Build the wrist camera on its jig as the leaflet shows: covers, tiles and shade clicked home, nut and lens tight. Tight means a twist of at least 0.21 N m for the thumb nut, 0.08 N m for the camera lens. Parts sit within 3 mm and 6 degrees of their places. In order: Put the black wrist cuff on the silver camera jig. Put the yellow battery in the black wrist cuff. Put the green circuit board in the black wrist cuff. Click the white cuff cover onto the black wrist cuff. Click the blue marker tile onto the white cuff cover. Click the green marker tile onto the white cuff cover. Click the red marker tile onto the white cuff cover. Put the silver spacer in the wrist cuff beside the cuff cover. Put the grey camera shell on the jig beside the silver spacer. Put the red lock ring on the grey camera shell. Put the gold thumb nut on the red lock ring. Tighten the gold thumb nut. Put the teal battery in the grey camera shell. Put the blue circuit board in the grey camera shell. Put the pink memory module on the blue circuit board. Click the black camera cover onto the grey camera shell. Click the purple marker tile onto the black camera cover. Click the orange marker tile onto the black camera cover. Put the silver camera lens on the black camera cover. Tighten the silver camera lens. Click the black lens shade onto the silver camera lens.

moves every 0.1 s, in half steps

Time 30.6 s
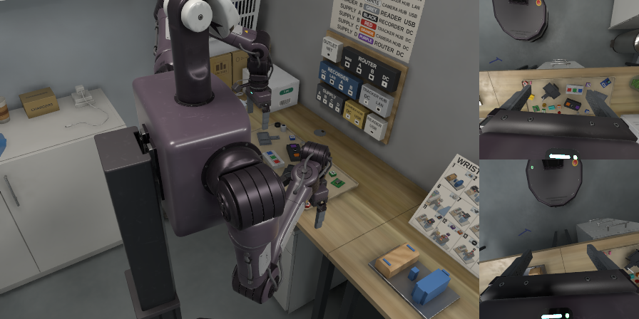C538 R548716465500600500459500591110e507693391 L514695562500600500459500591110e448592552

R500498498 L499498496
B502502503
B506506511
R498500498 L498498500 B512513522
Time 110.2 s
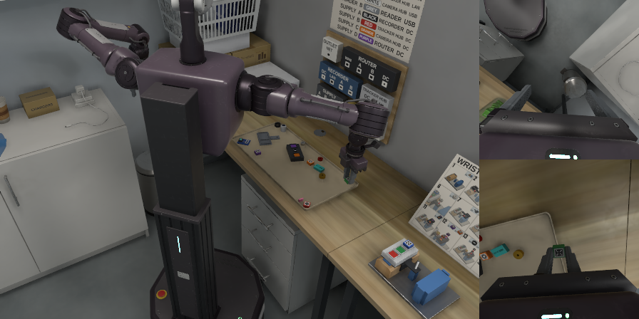C538 R604755545500600500540500408023e587647487 L393721650500600500405500532110e355618595

R524484400500494500500
R524484400500496500500e455500428
R524484400500496500500e454498435
R524484400500496500500e456492444
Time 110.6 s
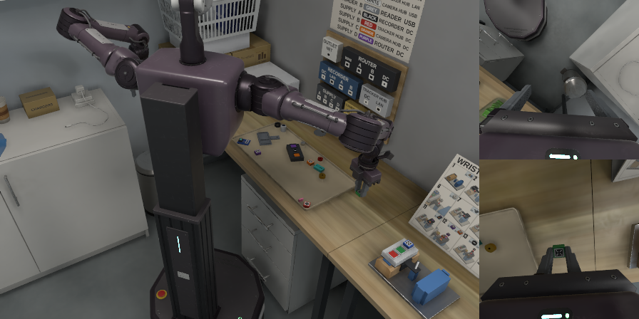C538 R610752523500600501543501410023e577646470 L393721650500600500405500532110e355618595

R524484400500496500500e458488450
R525482402500496498500e457486456
R524484400500494498500e461484464
R525484402500494500500e467486473
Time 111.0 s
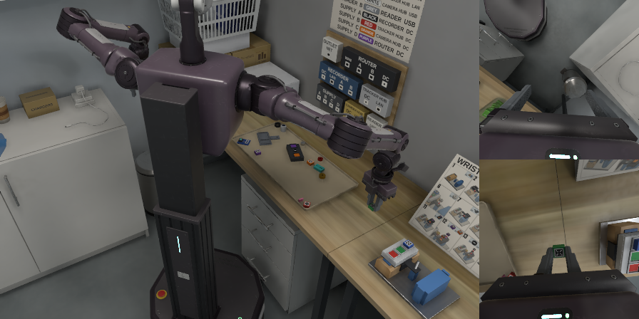C538 R615748502500600501547501412023e567643460 L393721650500600500405500532110e355618595

R526484400498496500500e472484478
R524482400498496500500e475484481
R524484400500496500500
R525486402500496500500
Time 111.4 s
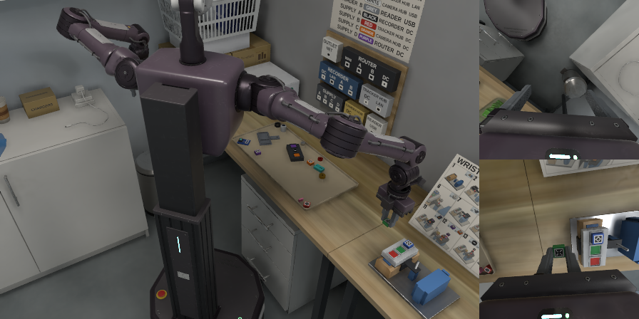C538 R621745480500600500549501413023e562639456 L393721650500600500405500532110e355618595

R525488402500496500500
R521500413
R518512426e507508505
R512522452e507516503
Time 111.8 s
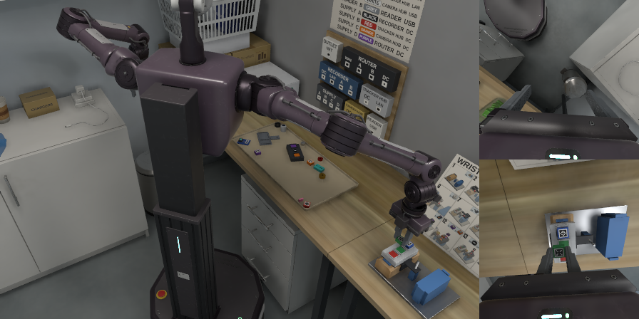C538 R626746462500600501551501414023e562638456 L393721650500600500405500532110e355618595

R505526478500500498500
R500518492
hold
hold
hold
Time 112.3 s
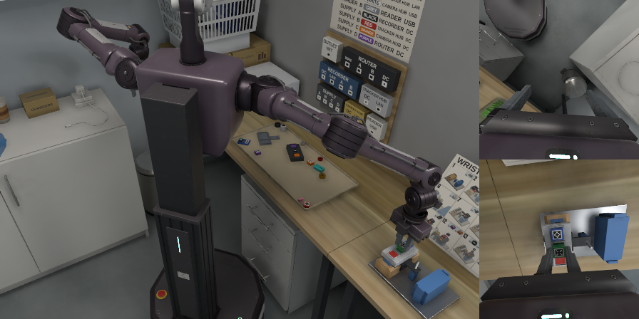C538 R626749461500600500551500414023e563640457 L393721650500600500405500532110e355618595

R498502500
R498506500
R498506500500498500500
R498504498
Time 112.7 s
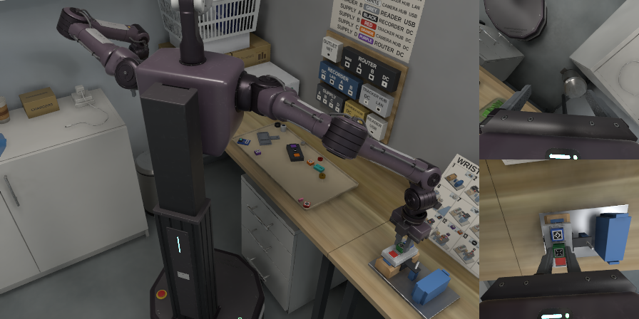C538 R626750461500600500551500414023e563641457 L393721650500600500405500532110e355618595

R498504498
R498504498
R498504500
R498504500
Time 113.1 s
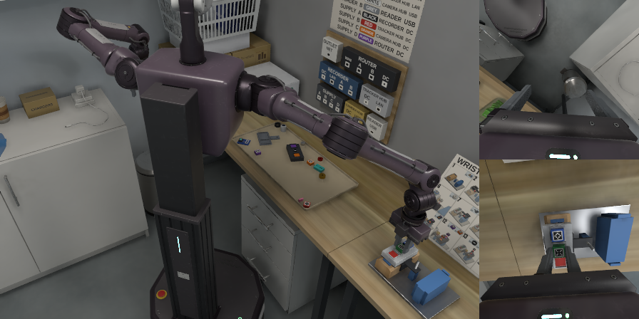C538 R626752461500600500552500414023e564641457 L393721650500600500405500532110e355618595

R498506498
R498506498
R498506498
R498508498
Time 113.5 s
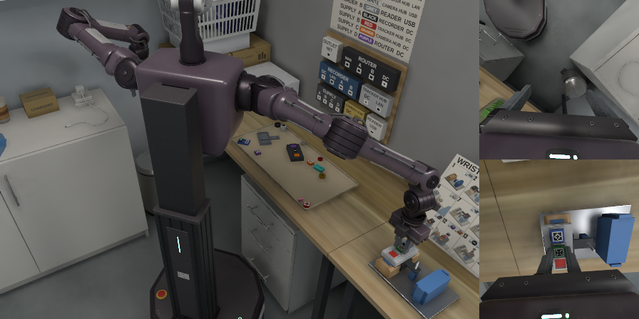C538 R626752461500600500551500414023e564641457 L393721650500600500405500532110e355618595

hold
hold
R498504498
R498500498
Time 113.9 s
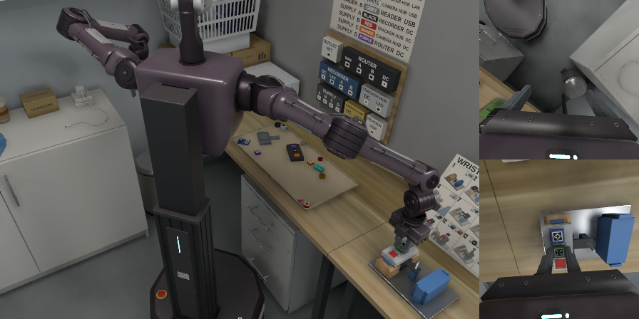C538 R626752461500600500552500414023e564641458 L393721650500600500405500532110e355618595

R498496498
R498494498
hold
hold
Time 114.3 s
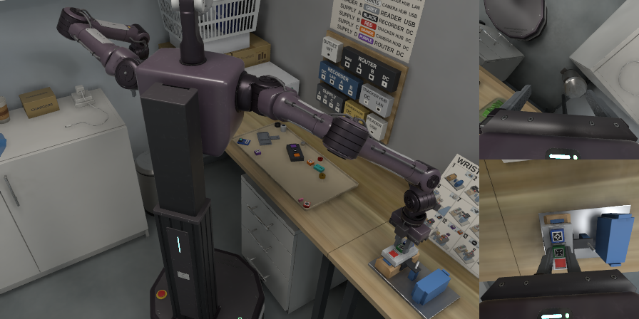C538 R626752461500600500552500414023e564641457 L393721650500600500405500532110e355618595

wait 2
R498500498
R498502498500500500514
R498500498500500500508
hold
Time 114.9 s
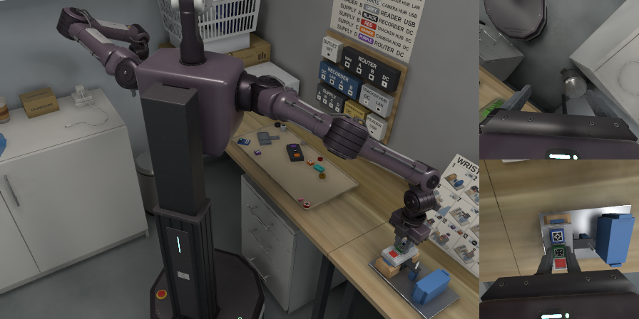C538 R626752461500600500552500414023e564641457 L393721650500600500405500532110e355618595

hold
hold
hold
R498496500
